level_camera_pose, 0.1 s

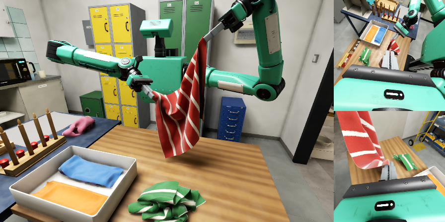R -63 195 655, 63 50 -60, -60 -17 -78, 2. L 143 -29 616, -76 64 5, 7 2 100, 2. Base. Camera 516, 0 38 93, 100 0 0
R484549414563550440440483422002 L536493404424564505507502600002 B500500500

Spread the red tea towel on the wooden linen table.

R482548413561553441441481422000 L536495403424565503507503600006
